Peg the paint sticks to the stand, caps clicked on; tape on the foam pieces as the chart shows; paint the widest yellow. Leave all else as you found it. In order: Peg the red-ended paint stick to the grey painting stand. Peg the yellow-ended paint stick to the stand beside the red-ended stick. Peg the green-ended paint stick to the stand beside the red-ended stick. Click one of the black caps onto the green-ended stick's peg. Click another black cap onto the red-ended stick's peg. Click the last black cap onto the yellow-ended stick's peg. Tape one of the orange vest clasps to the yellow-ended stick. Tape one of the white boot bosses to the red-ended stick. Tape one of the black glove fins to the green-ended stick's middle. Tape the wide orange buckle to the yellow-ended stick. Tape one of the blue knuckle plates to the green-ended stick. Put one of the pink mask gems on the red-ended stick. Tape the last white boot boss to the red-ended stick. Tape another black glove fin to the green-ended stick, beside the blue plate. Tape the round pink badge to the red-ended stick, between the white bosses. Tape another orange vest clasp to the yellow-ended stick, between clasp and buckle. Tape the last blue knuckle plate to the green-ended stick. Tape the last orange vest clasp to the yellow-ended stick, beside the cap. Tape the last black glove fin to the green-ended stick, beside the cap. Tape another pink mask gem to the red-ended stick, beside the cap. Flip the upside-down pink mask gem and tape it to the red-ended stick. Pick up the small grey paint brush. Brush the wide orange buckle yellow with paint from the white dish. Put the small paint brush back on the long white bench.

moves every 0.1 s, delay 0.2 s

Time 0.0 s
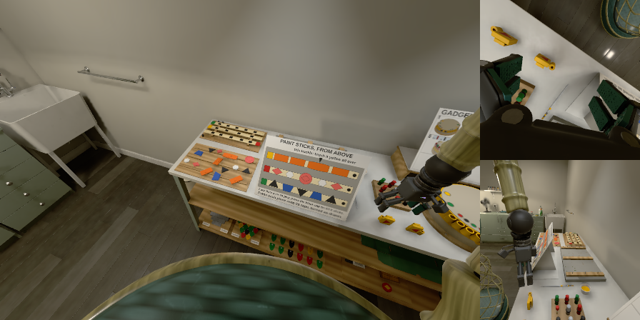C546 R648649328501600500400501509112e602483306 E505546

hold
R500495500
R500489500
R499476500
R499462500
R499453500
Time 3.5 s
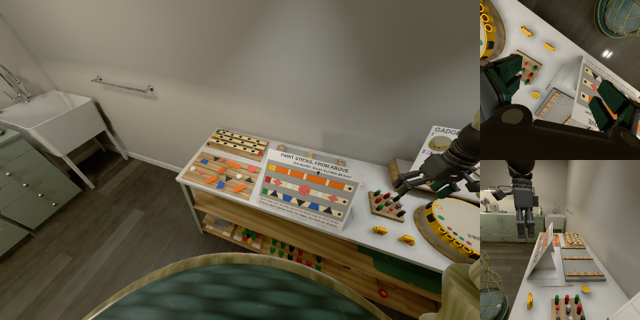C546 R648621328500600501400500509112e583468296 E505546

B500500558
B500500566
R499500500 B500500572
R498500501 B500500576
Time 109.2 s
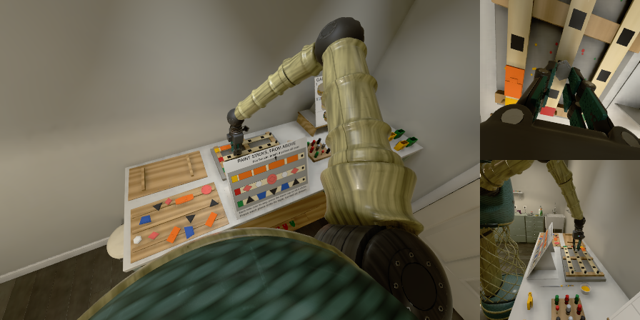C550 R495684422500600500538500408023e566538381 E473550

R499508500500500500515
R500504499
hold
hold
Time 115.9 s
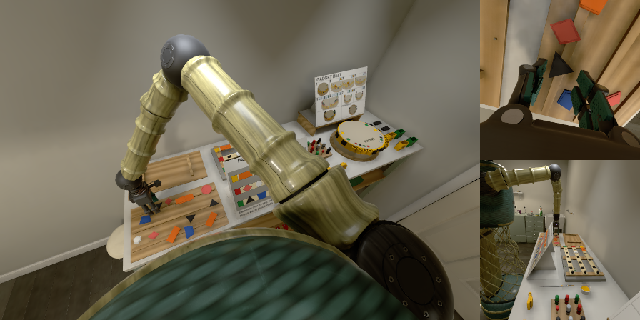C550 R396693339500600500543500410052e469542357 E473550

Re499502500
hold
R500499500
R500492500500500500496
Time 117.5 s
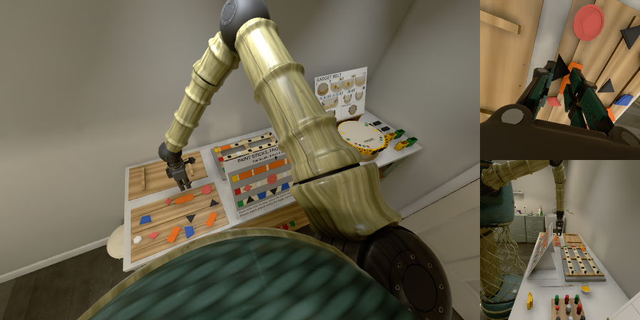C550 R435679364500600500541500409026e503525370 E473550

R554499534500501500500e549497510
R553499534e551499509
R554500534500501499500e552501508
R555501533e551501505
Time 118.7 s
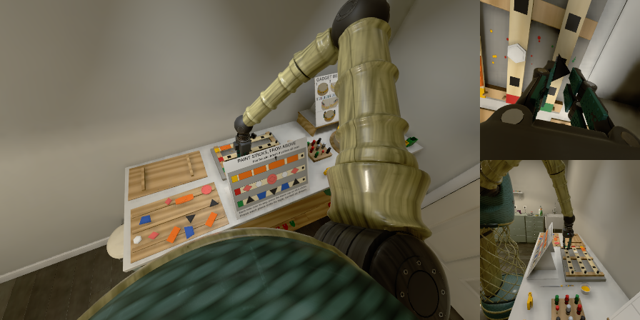C550 R509679405499600499539500408026e577527375 E473550

R517511506
R505509502
R500502500500500500500
hold
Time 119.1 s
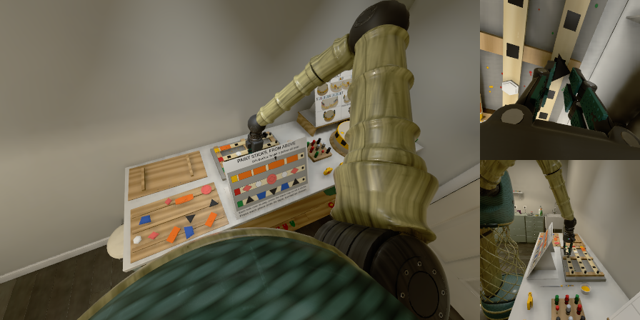C550 R520683408500600500538500407026e583529374 E473550

R500499499
R499501500
R499505500
R499509500
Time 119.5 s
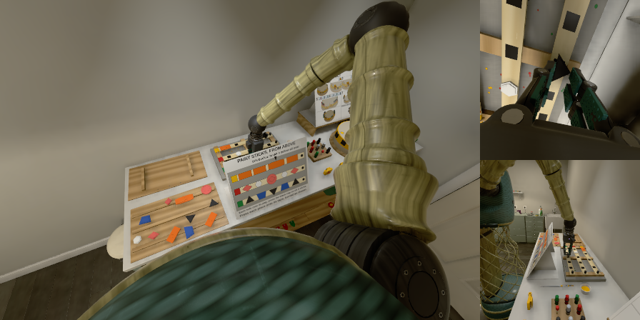C550 R520683409500600500538500407026e583530374 E473550

R500510499
R500509499500500500520
hold
hold
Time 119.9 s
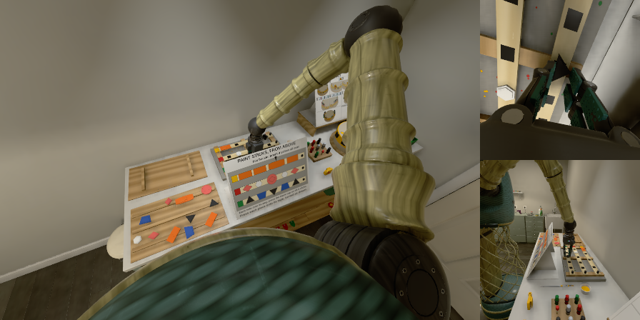C550 R520687408500600500538500407028e582532375 E473550

hold
hold
R501495501
R503491503
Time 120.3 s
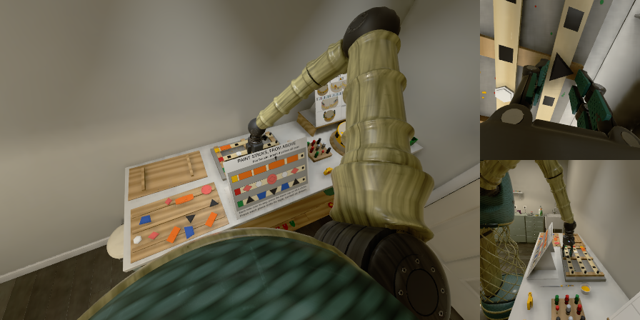C550 R520687409500600500538500407046e582532375 E473550

R506493506
R508498507e510504498
R505500505e507504499
R502500502e502502500
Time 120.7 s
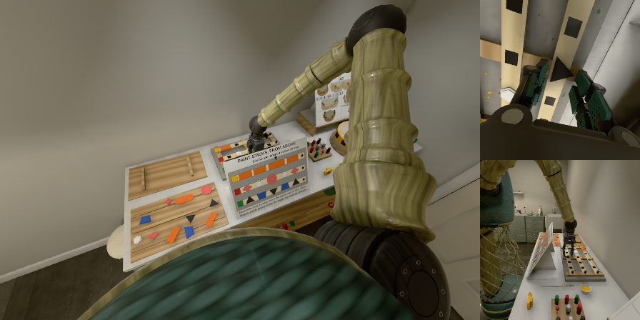C550 R522685411500600500538500407046e585532374 E473550

hold
R499499499500500500468
hold
hold
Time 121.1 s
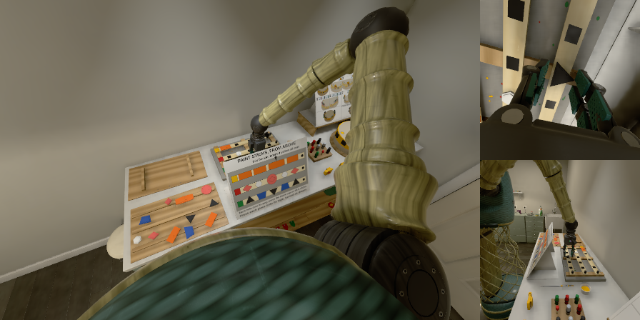C550 R523685411500600500538500407046e586532374 E473550

hold
hold
hold
hold
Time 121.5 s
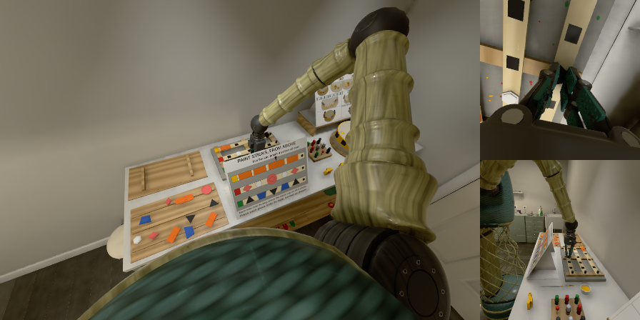C550 R523685411499600500538500407014e586532374 E473550

R500502500
R500505500
R500506500
R499505500
hold
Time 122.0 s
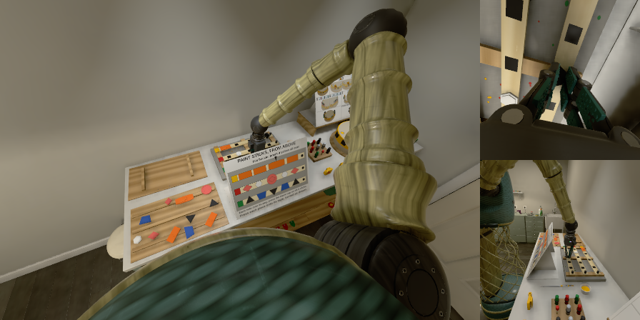C550 R523686411500600499538500407014e585533374 E473550

hold
R499496499
R497488498
R487480494e497487496
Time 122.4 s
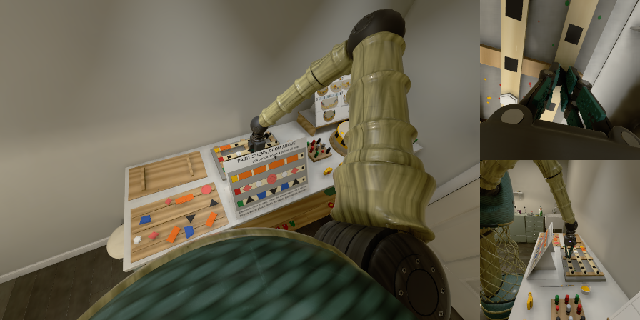C550 R523686411500600499538500407014e585533374 E473550

R473479488500500500534e486486499
R457486482e469487504
R447495478500501499500e456491508
R443500475e449494508
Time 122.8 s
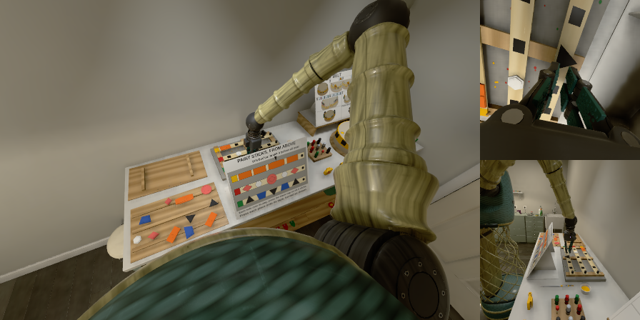C550 R512679407499600500538500407030e578527374 E473550

R444500473500500500500e449494506
R446500471e449495504
R446500470e449496502
R445500469e449497499
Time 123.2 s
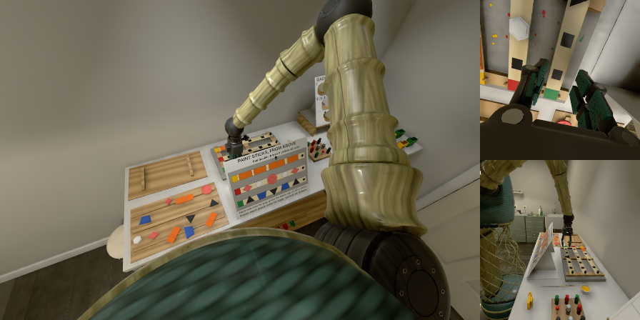C550 R488679396500600500537500407048e556524377 E473550

R446501467e449498497
R447501466e449500496
R449501466e450499494
R450501465e449499491
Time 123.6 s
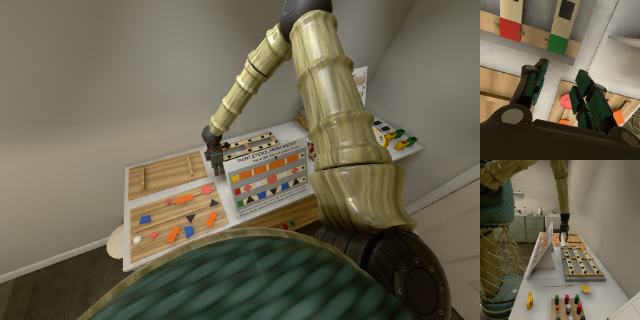C550 R465679382501600500537500407048e533523376 E473550

R450502463500501501500e450501489
R451502461e451502487
R453502461e453503486
R456502462e456503485
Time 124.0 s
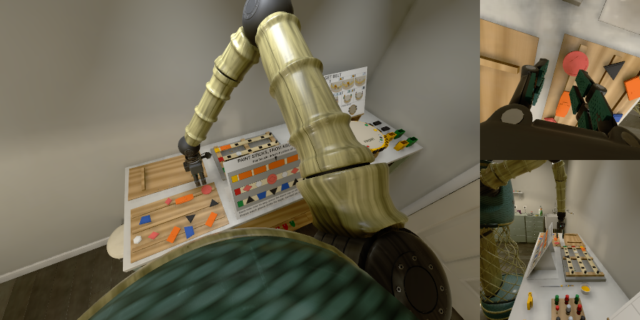C550 R444680366500600500536500407048e511523371 E473550

R460502465
R470501473
R482501484
R492500492
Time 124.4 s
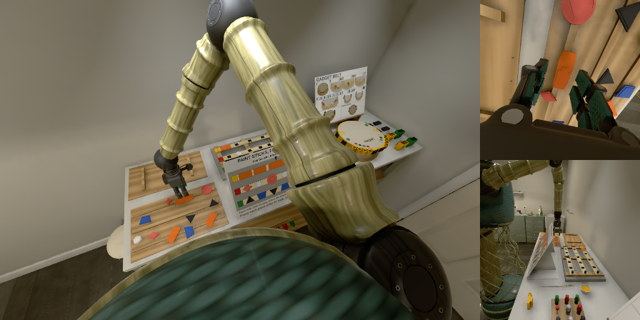C550 R429681353500600500536500407048e496524366 E473550

hold
hold
hold
R503505501
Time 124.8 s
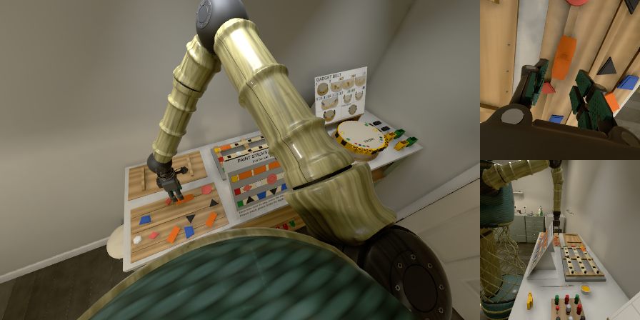C550 R425682350500600500536500407048e491525364 E473550

R506510501
R509517502500499500500e500512505
R510521503e500514506
R508520503500499500500e496513503
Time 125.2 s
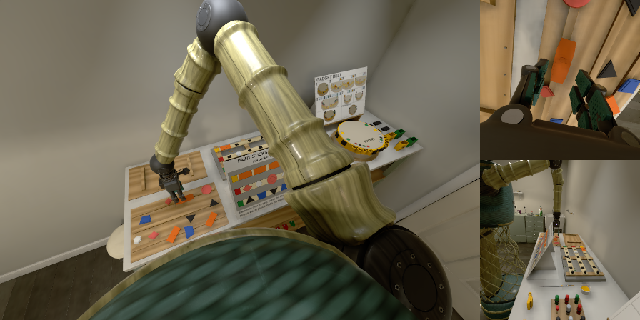C550 R427684350500600500537500407048e491526364 E473550

R504516501
R501512500
R500510500500500500477
hold
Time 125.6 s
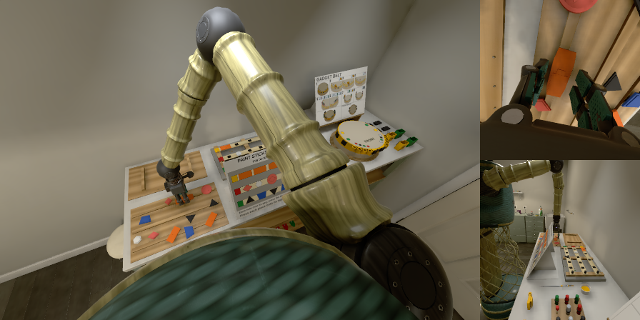C550 R430693351500600500538500407048e489532366 E473550

R501502500
hold
R500499499
R500492500
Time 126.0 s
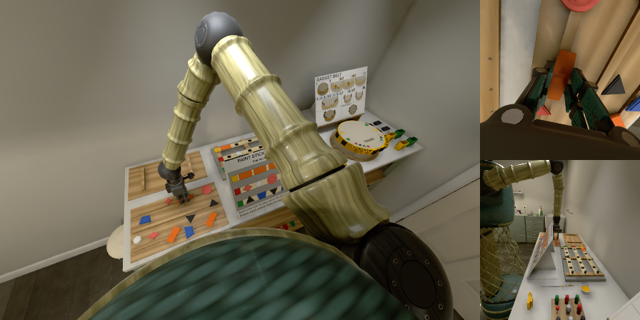C550 R430694351500600500538500407027e488533366 E473550

R501482502
R506468508
R514462517e536475507
R527473531e548484515
